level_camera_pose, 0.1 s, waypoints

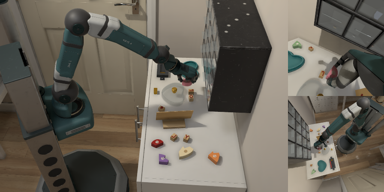R 185 943 1062, 9 95 29, 98 -3 -22, 26, tips 15 18 124, 15 72 125, 6 45 65. Base. Camera 1855, -2 70 71, 100 2 0
R546736515509595529598497478026t500500500i500500500m500500500 B500500500

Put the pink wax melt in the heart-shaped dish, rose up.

R553742537507595531599496490011t501507499i501494499 B500500501
